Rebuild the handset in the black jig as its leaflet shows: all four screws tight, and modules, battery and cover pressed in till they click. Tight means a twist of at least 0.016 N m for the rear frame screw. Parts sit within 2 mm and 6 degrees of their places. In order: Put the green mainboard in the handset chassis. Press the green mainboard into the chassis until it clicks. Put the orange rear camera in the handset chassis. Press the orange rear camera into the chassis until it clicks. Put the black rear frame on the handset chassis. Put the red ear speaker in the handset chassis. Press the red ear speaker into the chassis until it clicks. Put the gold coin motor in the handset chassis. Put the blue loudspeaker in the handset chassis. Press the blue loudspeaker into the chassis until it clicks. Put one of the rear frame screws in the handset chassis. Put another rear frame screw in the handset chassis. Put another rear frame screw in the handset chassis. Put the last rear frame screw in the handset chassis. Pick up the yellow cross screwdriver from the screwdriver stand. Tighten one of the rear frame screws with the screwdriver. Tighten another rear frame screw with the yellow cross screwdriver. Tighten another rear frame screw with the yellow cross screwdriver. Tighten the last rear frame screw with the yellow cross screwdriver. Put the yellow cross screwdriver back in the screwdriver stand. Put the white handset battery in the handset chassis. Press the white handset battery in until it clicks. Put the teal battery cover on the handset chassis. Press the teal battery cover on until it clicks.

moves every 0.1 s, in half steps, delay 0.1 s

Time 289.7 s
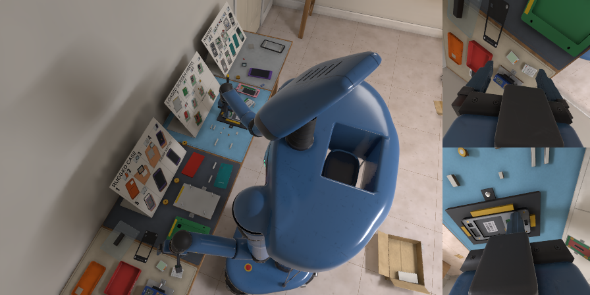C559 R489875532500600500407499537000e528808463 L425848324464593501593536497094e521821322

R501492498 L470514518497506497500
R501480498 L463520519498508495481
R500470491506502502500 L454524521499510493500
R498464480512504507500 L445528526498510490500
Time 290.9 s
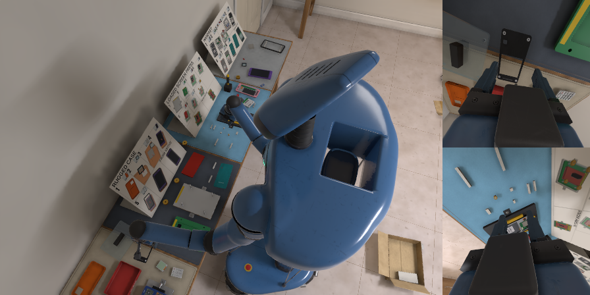C559 R488855503480595524419470551050e547821428 L391870342494600501596506472075e473813328

R498472410497514512500 L485530509498504490500
R498476420495512511500 L491524505500502496500
R500480435496510509500 L497518501499502497500
R500484445497508507500 L500512500
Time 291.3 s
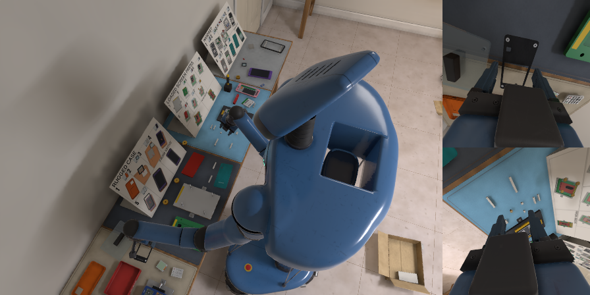C559 R488850487475594524426465558050e554821420 L389876343500600500595500469075e468810329

R499488458498506506500 L502508501500500500500
R499490471498506504500 L500504500
hold
hold
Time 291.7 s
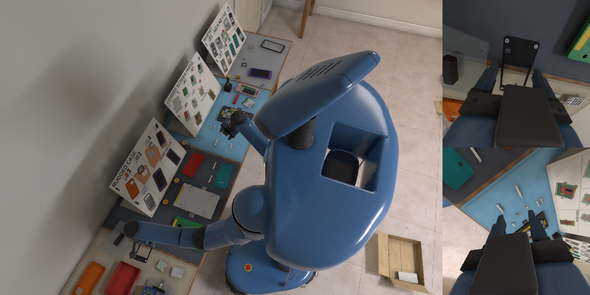C559 R488847479473593525431463562050e559821415 L389877343500600500595500469075e467809330

R500500500
hold
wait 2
L503502499
L503506499
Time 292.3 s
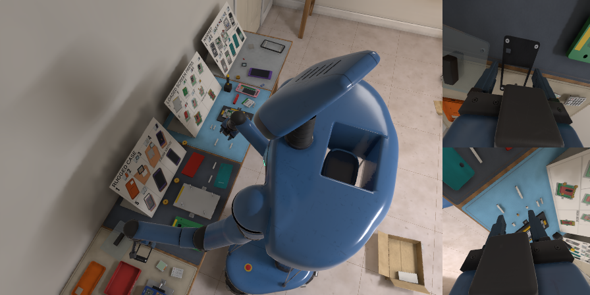C559 R487847479473593525431463562050e559821415 L389877343500600500595500469075e467809330

L502510501
L502512501502500501500
L502510501
L502508501
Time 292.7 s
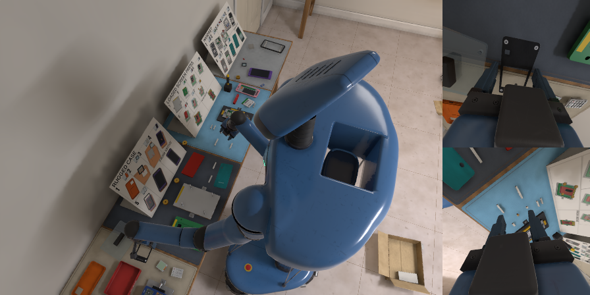C559 R487847479473593525431463562050e559821415 L389880343500600500595500469075e468810329

L500504500
hold
L500500500500500500487
hold
hold
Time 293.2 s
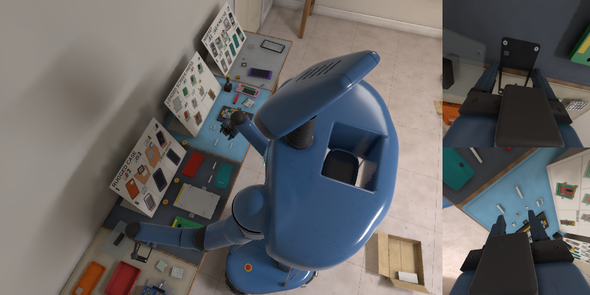C559 R487847479473593525431463562050e559821415 L390880343500600500595500469075e467810329

hold
hold
L500500500500500500491
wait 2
L500496500
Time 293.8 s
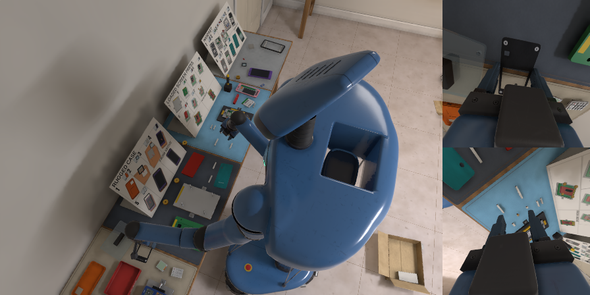C559 R487847479473593525431463562050e559821415 L389880343500600500595500469067e467810330

L500488500
L500480500
L501476498
L503470497501500503500
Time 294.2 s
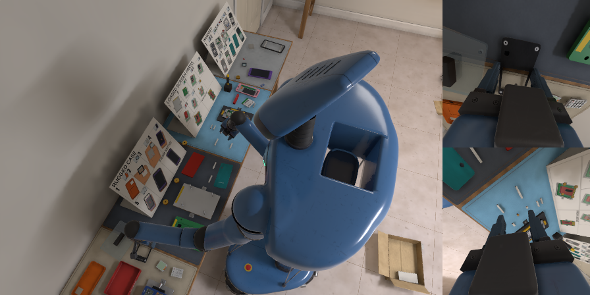C559 R487847479473593525431463562050e559821415 L389877343500600500595500469067e468810329

L506464496499498506500
L514460493500496509500
L523458488503494512500
L531456483504492517500
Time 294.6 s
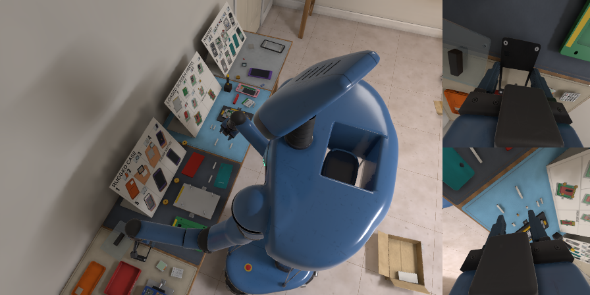C559 R487847479473593525431463562050e559821415 L392869342494600501596506471067e475814328

L542456479503490519500
L553458473503490519500
L559460469503488519500
L567462466503484519500
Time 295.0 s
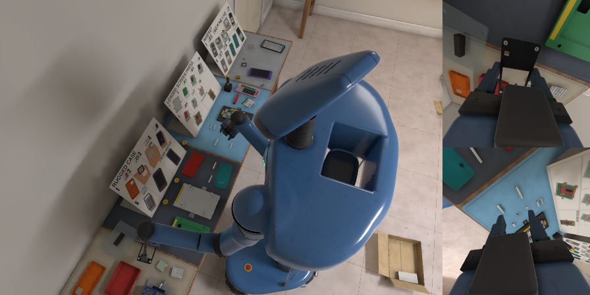C559 R487847479473593525431463562050e559821415 L402860337480598503596520479067e493820324

L571464463504484517500
L568468464503486514500
L561472470502486510500
L550476476503488508500
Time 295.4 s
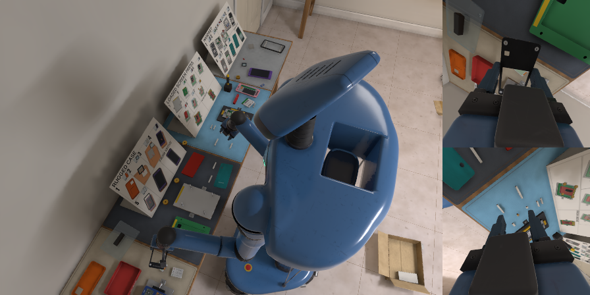C559 R488847479473593525431463562050e559821415 L415853330469595502594531489067e509821322

L540480478502492505500
L529486484501494503500
L520490489501496503500
L511496494
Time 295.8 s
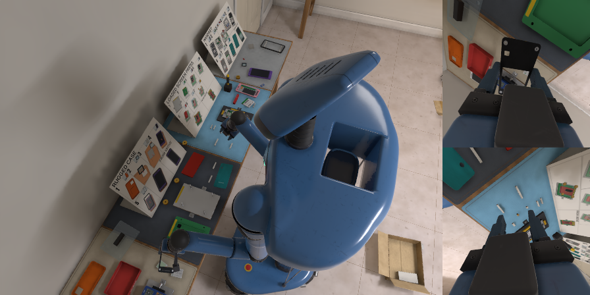C559 R488847479473593525431463562050e559821415 L424848325464593501593536496067e521821322

hold
hold
hold
B500497500
B500493500
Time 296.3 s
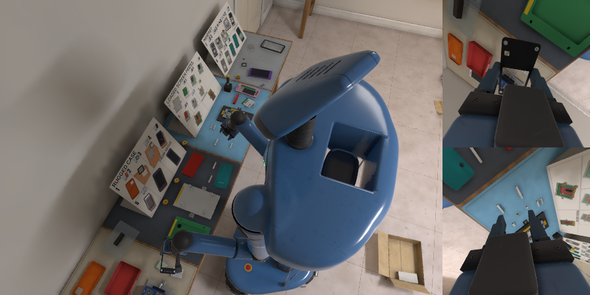C559 R487847479473593525431463562050e559821416 L425848325464593501593536497067e522821322

B500488500
B500483500
B500477500
B500473500
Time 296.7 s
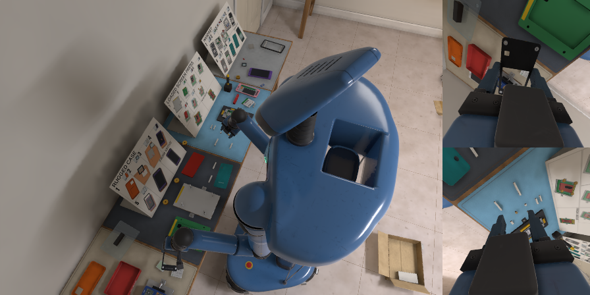C559 R489847483473593525431463562050e561821420 L427848329464593502593536497067e523821326

B500469500
B499465500
B499460500
B500457500
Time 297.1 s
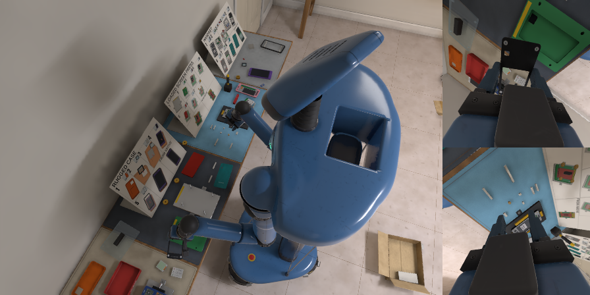C559 R495847498473593525431463562050e568821437 L433848343464593502593536497067e530821343

B500454500
B500450500
B500447500
B500445500
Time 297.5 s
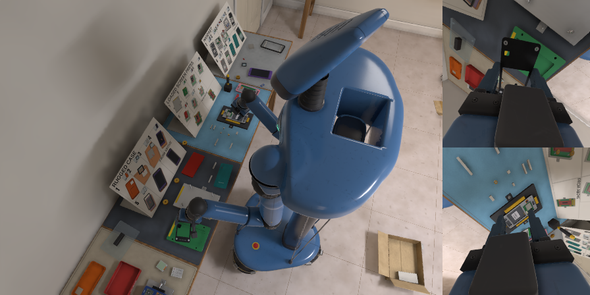C559 R503847518473593525431463562050e576821457 L441848363464593502593536497067e538821363

B500442500
B500441500
B500440500
B500439500
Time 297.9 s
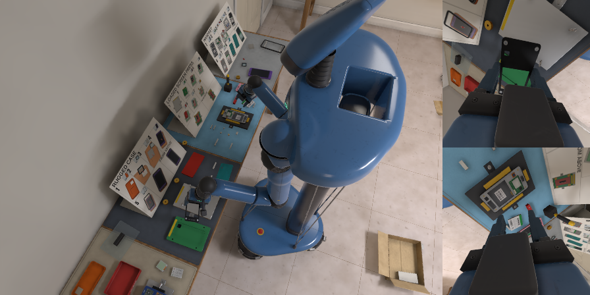C559 R513847542473593525431463562050e586821481 L451848387464593501593536497067e548821387

B500438500
B500439500
B500439500
B500439500
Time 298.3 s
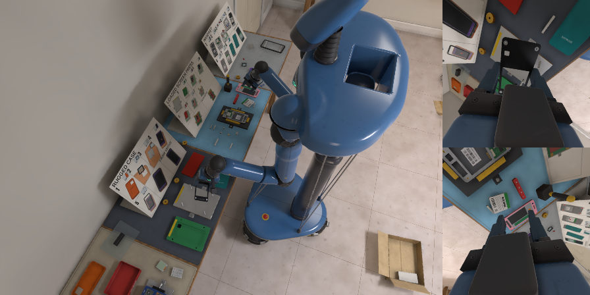C559 R523847567473593525431463562050e596821506 L461848412464593501593536497067e558821412

B499441501
B499443501
B500445500
B500447500
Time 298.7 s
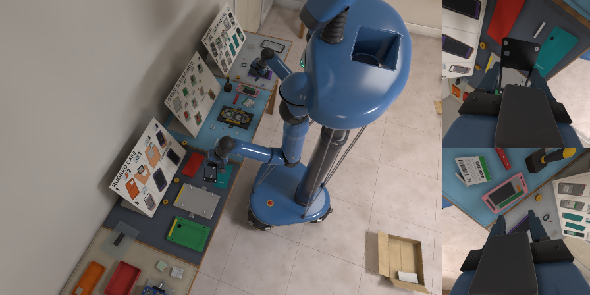C559 R533847591473593525431463562050e606821530 L471848436464593501593536497067e568821436

B500450500
B500452500
B500456500
B500460500
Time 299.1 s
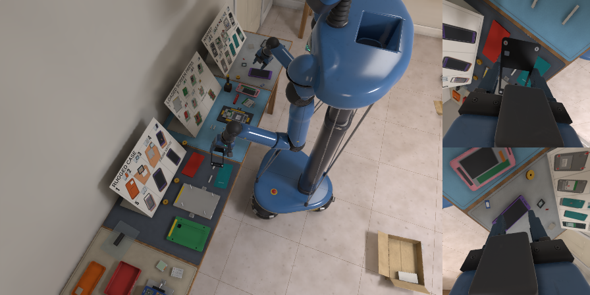C559 R541847611473593525431463562050e614821549 L479848457464593501593536497067e576821456

B500464500
L499500497 B500468500
B500473500
B500477500
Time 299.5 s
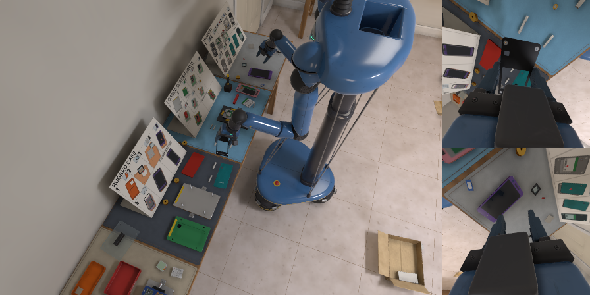C559 R546847624473593524431463562050e618821560 L484847470464593501593536497067e580821466

B500482500
B500487500
B500492500
hold
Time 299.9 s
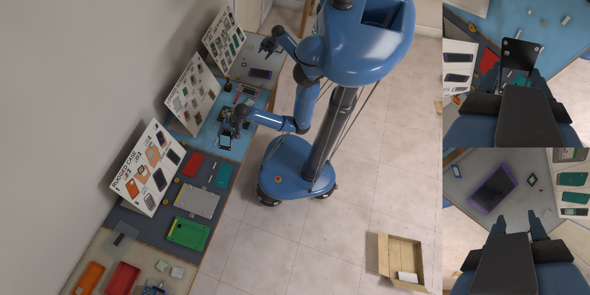C559 R549847632473593524431463562050e621821569 L487847478464593501593536497067e583821475

hold
hold
R493504506498502499500
R487510514496504498500
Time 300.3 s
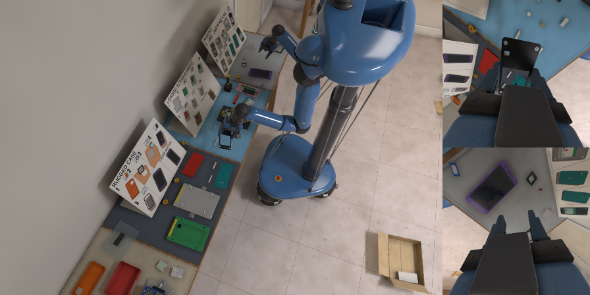C559 R549847632473593525431464562050e620821569 L487848478464593501593536497067e583821475

R479514524496506498500
R472520529494508498473
R464524537493510497500
R457528543491512496500
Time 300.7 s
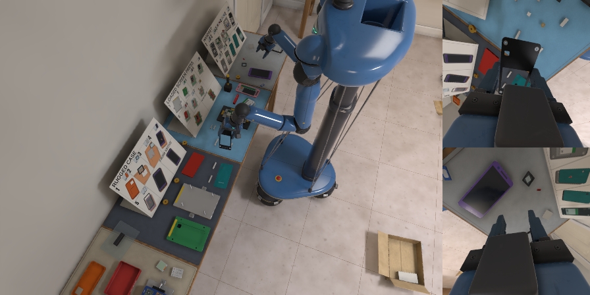C559 R544851638476594522434467567049e613821576 L487847478464593501593536497067e583821475

R450534550490512493500
R446540555487514490500
R448540554485516489500
R452540551484516487500
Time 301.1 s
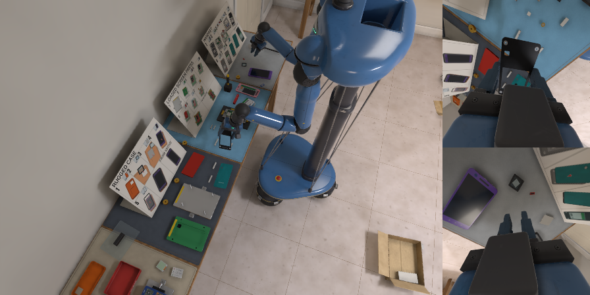C559 R534858648482597517438476575023e602820586 L487848478464593501593536497067e583821475

R459540543486512487500
R465540535488510488500
R474538526490508489500
R480534520489506491500
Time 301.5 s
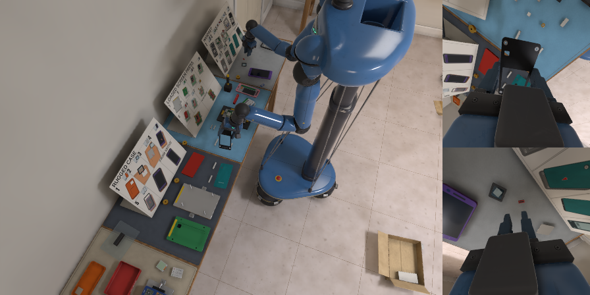C559 R524869658495600505445493583023e584812602 L487848478464593501593536497067e583821475

R488530512492504492500
R494524508495502496500
R499518502
R500512500
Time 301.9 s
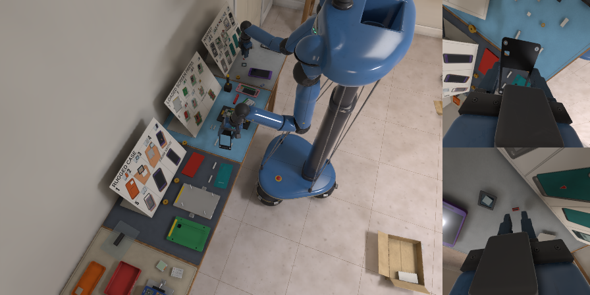C559 R521875661500600500447500585023e580809607 L487848478464593501593536497067e583821475

hold
R500502500
hold
hold
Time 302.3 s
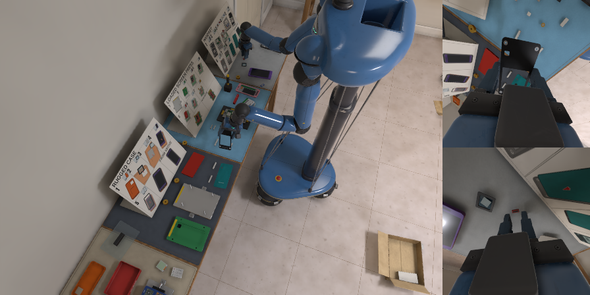C559 R522876661500600500447500585023e580809607 L487848478464593501593536497067e583821475

hold
R500504500
R500508500
R501510498
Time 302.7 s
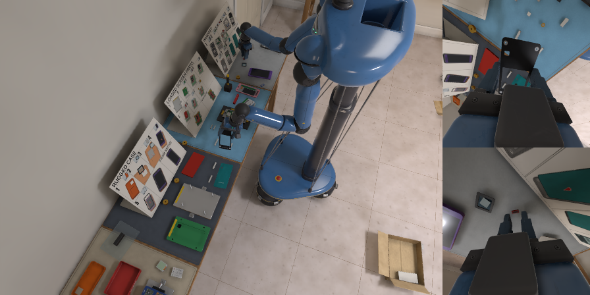C559 R521877661500600500447500585023e580809607 L487848478464593501593536497067e583821475

R501512498501502498500
R501512498
R500508500500500500500
R500504500
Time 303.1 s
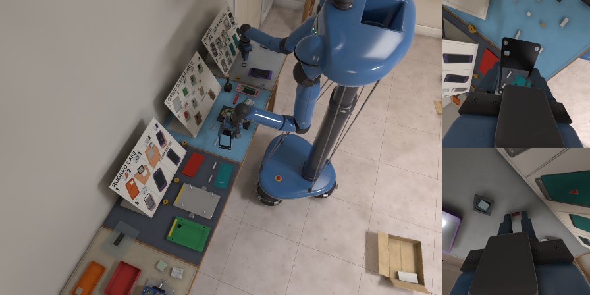C559 R521880660500600500448500585023e579809607 L487848478464593501593536497067e583821475

hold
hold
R500500500500500500487
hold
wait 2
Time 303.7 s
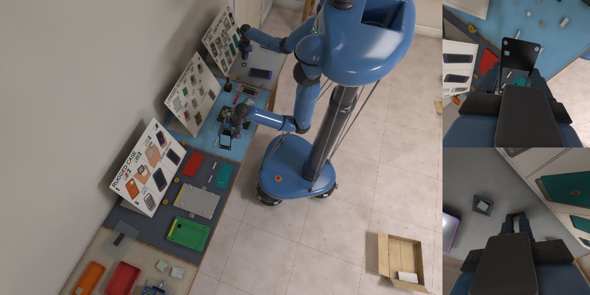C559 R521880661500600500448500585015e579809607 L487848478464593501593536497067e583821475

hold
R500498500500500500494
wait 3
R501494498
R501488498
R500482500
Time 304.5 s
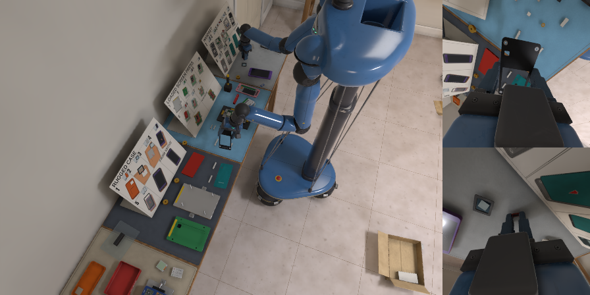C559 R521879660500600500448500585015e580809607 L487848478464593501593536497067e583821475

R502474501
R503468497501502503500
R505464493504504506500
R509460484507506509500
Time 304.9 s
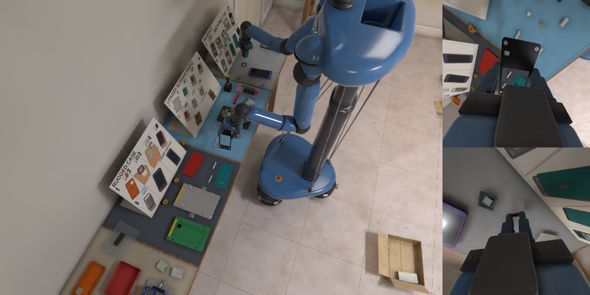C559 R522873660499600501448498586015e581810606 L487848478464593501593536497067e583821475

R515456476508510512500
R521456468509516515500
R528458460509518515500
R536460448508522517500
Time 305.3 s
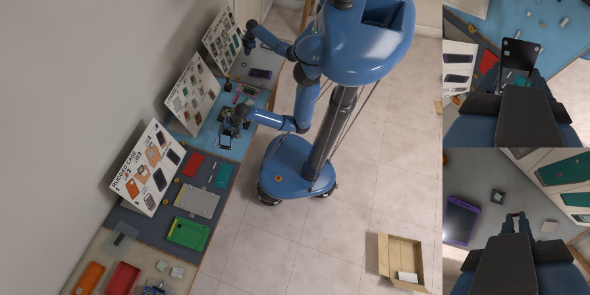C559 R526862653488599510459486590015e592817595 L487848478464593501593536497067e583821475

R540462439507526518500
R545464432506530520500
R550464430505532519500
R546468435500528515500
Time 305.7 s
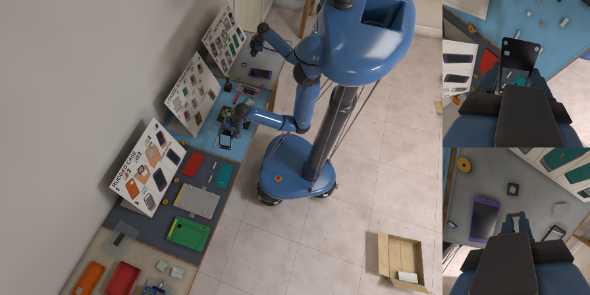C559 R536854639477595519482477596015e609821579 L487848478464593501593536497067e583821475

R541472441497524512500
R534478452496520509500
R526484461497516507500
R519488471498512506500
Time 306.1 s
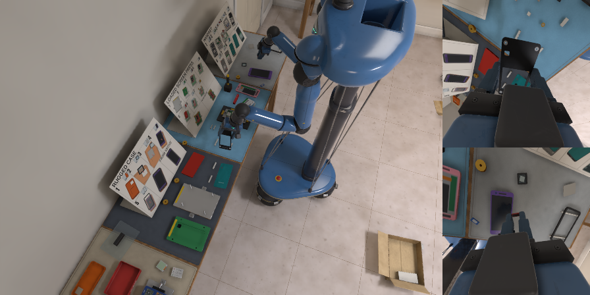C559 R544849628472594521499478598015e620821571 L487848478464593501593536497067e583821475

R515490480500508504500
R507494490
R502498496
hold
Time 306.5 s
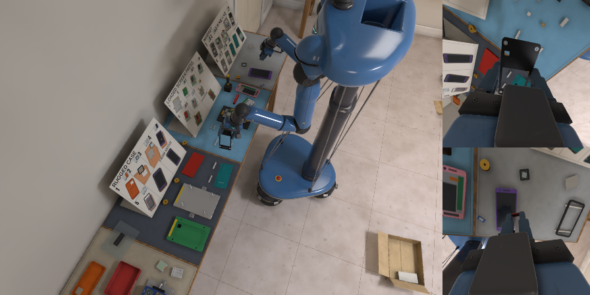C559 R546847625471593522503478597015e623821568 L487848478464593501593536497067e583821475

hold
hold
L500498500
R500490500e500490500 L500488500e500490500
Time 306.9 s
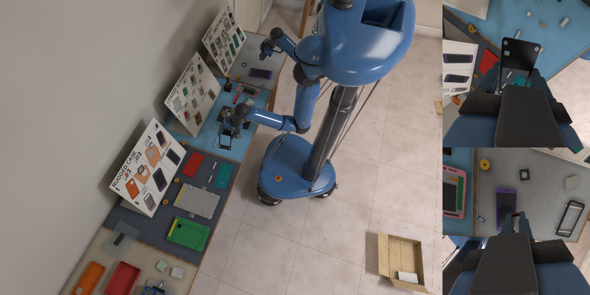C559 R546847625471593522503478598015e623821568 L487847478464593501593536497067e583821475

R500472500e500474500 L500474500e500474500
R500458500e500462500 L500460500e500462500
R502452501e497458501 L500452500e498458499
R502454501e497458501 L500452500e498458499
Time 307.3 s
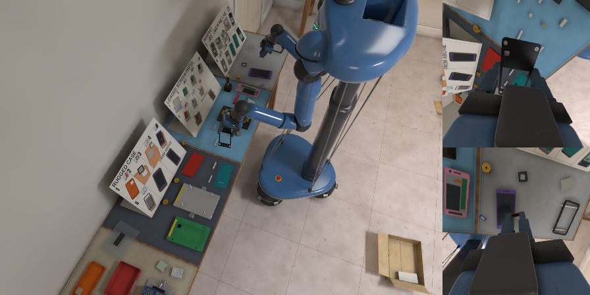C559 R546839625471593522503478598015e623813569 L487839478464593501593536497067e583814475

R500462500e501458498 L500462500e502458501
R500476500e503466497 L500476500e504466500
R501492498
hold
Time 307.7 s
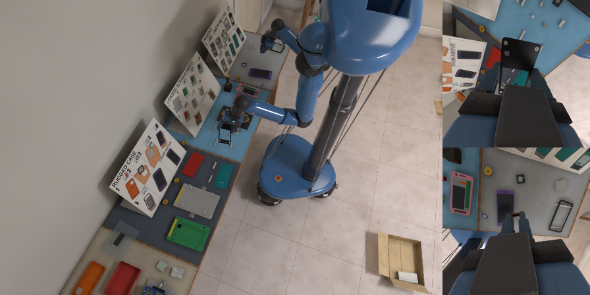C559 R546834625471593522503478598015e623807568 L487834478464593501593536497067e583807475

hold
hold
hold
B500501500
B499505500
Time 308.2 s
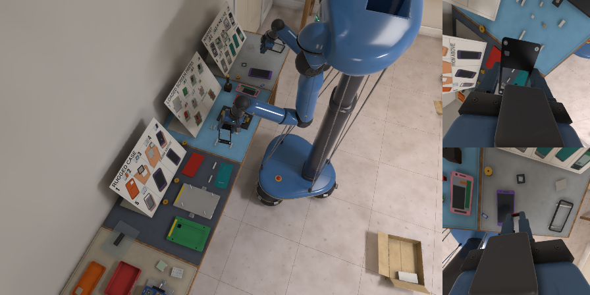C559 R546834625471593522503478598015e623807568 L487834478464593501593536497067e583807475

B498513500
B497521500
R499496493500502500500 B496528500
B495534500
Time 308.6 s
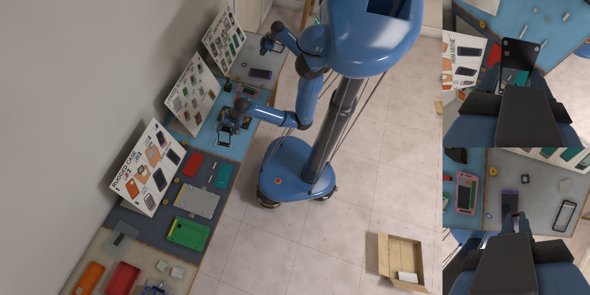C559 R544834618471593521504479598015e621807560 L485834470464593501593536497067e581807467

B495539500
B494543499
B493547499
R500500500 B493550500
